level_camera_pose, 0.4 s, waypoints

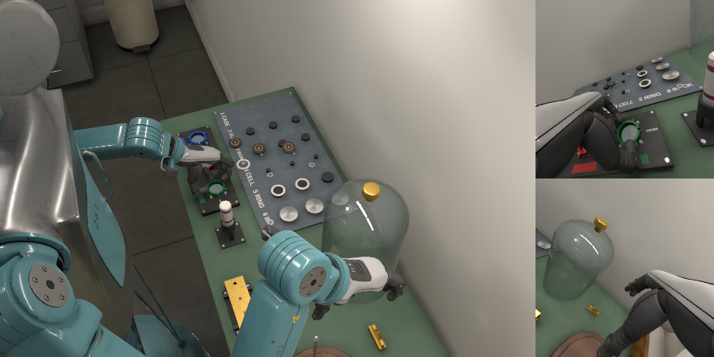R 106 737 355, 0 100 0, 94 0 33, 96, tips 15 -12 123, 21 106 124, 4 106 125. L -155 941 743, 18 96 -22, -77 0 -63, 22, tips 16 -21 107, 16 -73 108, 7 -43 69. Base. Camera 955, -3 77 63, 100 4 0
R526684339500600500594500533096t500500500i500500500m500500500 L461735436518596478423500437022t500500500i500500500m500500500 B500500500

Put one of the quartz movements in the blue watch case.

L462733436518596477422500437022m500500505
